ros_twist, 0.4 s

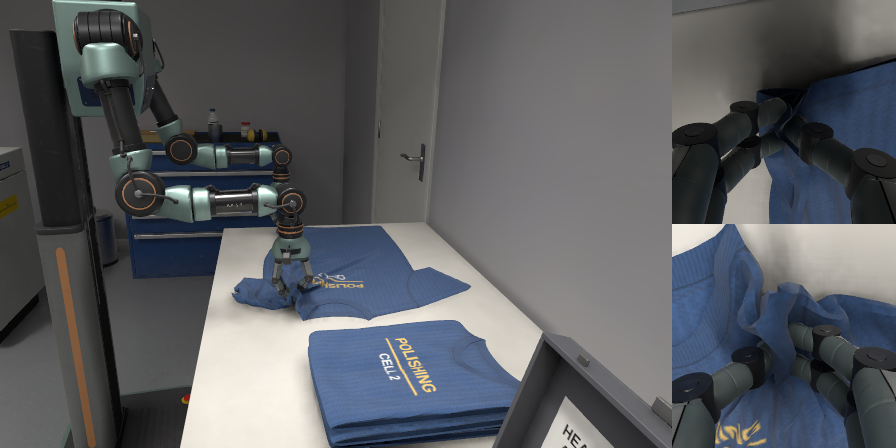R 440 -317 37, 2 0 -100, -97 26 -2, 0, tips 0 -10 146, 12 8 146, -12 7 147. L 502 227 43, 1 1 -100, 96 -30 1, 0, tips 0 8 146, 12 -6 146, -12 -5 147. Base. Camera 252 -1380 559, 25 92 -31, 97 -26 2

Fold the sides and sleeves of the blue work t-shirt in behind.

right_twist: {linear: {x: 0.005, y: -0.032, z: 0.064}, angular: {x: 0.00, y: -0.02, z: 0.00}}
right_gripper: {position: 0.000}
right_thumb: {thumb_x: 0.000, thumb_y: 0.000, thumb_z: 0.000}
right_index: {index_x: 0.000, index_y: 0.000, index_z: 0.000}
right_middle: {middle_x: 0.000, middle_y: 0.000, middle_z: 0.000}
left_twist: {linear: {x: 0.007, y: 0.001, z: 0.053}, angular: {x: -0.01, y: -0.05, z: 0.00}}
left_gripper: {position: 0.000}
left_thumb: {thumb_x: 0.000, thumb_y: 0.000, thumb_z: 0.000}
left_index: {index_x: 0.000, index_y: 0.000, index_z: 0.000}
left_middle: {middle_x: 0.000, middle_y: 0.000, middle_z: 0.000}
cmd_vel: {linear: {x: 0.000, y: 0.000}, angular: {z: 0.000}}
